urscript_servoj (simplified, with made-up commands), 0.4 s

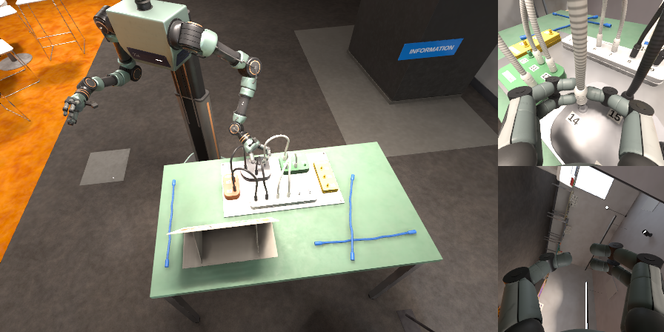R joints -14 11 129 51 -31 -59, 532 -161 421, 90 44 -1, -17 36 92, 23, tips 0 -20 129, 12 19 131, -12 20 131. L joints -48 33 93 -51 -61 -146, 158 620 90, 28 86 -43, 93 -36 -10, 9, tips 0 14 128, 12 -12 130, -12 -13 130. Torso joints 887. Base. Camera 988 961 1188, -55 -29 -78, -43 90 -4
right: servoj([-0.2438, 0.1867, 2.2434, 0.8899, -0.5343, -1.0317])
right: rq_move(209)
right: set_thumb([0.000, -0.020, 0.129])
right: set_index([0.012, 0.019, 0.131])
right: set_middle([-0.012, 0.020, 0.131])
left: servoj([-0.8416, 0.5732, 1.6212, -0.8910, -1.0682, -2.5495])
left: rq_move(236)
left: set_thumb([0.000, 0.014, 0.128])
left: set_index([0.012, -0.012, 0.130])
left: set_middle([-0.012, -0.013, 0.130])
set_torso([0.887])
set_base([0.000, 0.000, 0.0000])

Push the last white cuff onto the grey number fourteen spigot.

right: servoj([-0.2439, 0.1871, 2.2431, 0.8909, -0.5335, -1.0323])
left: servoj([-0.8058, 0.5420, 1.5644, -0.9183, -1.0306, -2.5444])
left: rq_move(255)
left: set_thumb([0.000, 0.001, 0.120])
left: set_index([0.012, 0.000, 0.123])
left: set_middle([-0.012, 0.000, 0.124])
set_base([0.000, 0.000, -0.0001])
